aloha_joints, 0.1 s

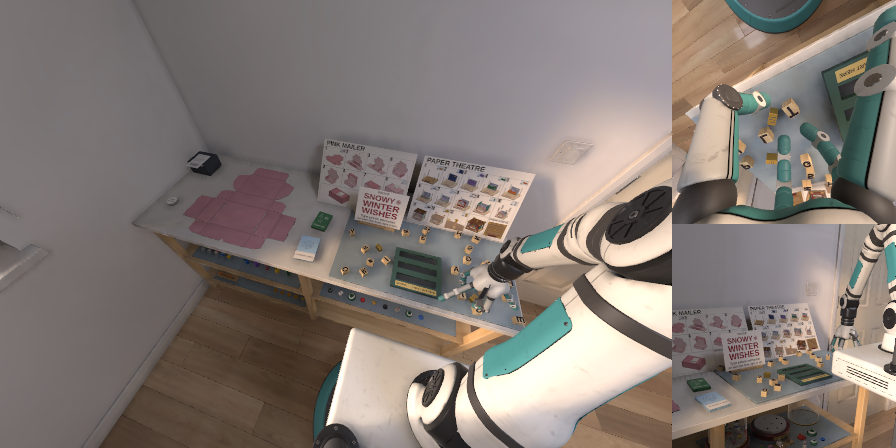R joints 22 18 131 0 31 -32, 421 -142 98, 0 0 -100, 98 18 0, 49, tips 0 -38 146, 113 -37 129, 17 24 147, -17 24 147, -113 -37 129. Torso joints 688. Base. Camera 14 209 828, 59 19 -78, 30 -95 0
[0.376, 0.318, 2.286, 0.003, 0.539, -0.558, 0.31, 0.000, -0.038, 0.146, 0.113, -0.037, 0.129, 0.017, 0.024, 0.147, -0.017, 0.024, 0.147, -0.113, -0.037, 0.129, 0.688, 0.000, 0.000, 0.000]

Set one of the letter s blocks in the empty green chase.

[0.447, 0.366, 2.283, -0.011, 0.490, -0.459, 0.24, 0.000, -0.027, 0.146, 0.113, -0.037, 0.129, 0.015, 0.021, 0.147, -0.015, 0.021, 0.147, -0.113, -0.037, 0.129, 0.688, 0.000, 0.000, 0.000]
